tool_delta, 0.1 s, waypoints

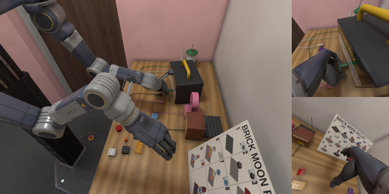R -7 456 242, 0 100 0, 94 0 -34, 96, tips 15 -12 123, 21 106 124, 4 106 125, -13 107 122, -28 104 102. L 86 654 663, 49 87 -3, 11 -10 -99, 0, tips 17 -38 105, 20 -54 107, 7 -45 63, -10 -43 56, -22 -42 51. Base. Camera 693, -5 72 69, 100 7 0

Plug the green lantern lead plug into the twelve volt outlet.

R501501501 L511506502501501501500t502489494i501511493m500500501r500500501l500500500 B500500500
